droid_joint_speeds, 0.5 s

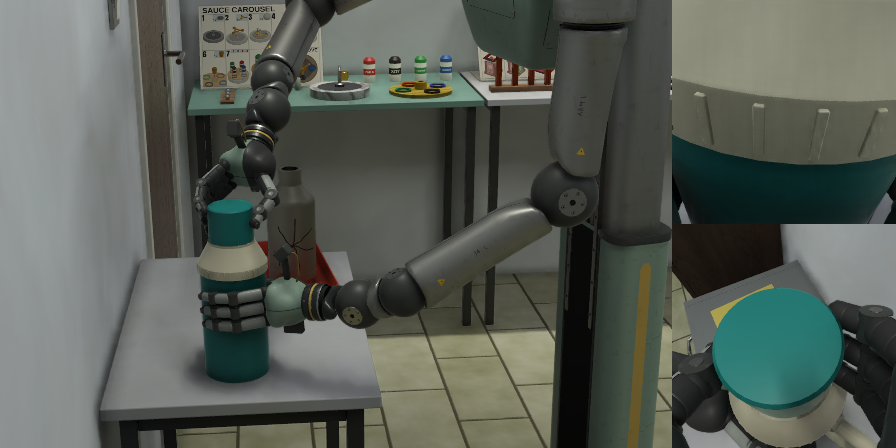R joints 62 42 -97 103 -11 -13 158, 569 8 263, 44 70 -56, 85 -53 0, 64, tips 0 -44 144, 23 35 146, 0 39 146, -23 38 146. L joints 0 1 -12 65 -26 18 80, 580 1 125, 80 -60 -9, -60 -80 0, 92, tips 0 56 145, 23 -54 147, 0 -54 146, -23 -55 146. Torso joints 894. Base. Camera 838 1660 801, -25 -92 -31, -96 26 -2

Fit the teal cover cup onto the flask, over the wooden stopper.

[0.03, 0.03, 0.03, 0.06, -0.04, -0.02, 0.03, 0.61, 0.000, 0.000, 0.000, 0.000, 0.000, 0.000, 0.000, 0.000, 0.000, 0.000, 0.000, 0.000, -0.01, 0.00, 0.00, 0.01, 0.00, 0.00, 0.00, 0.39, 0.000, 0.000, 0.000, 0.000, 0.000, 0.000, 0.000, 0.000, 0.000, 0.000, 0.000, 0.000, 0.000, 0.000, 0.000, 0.000]
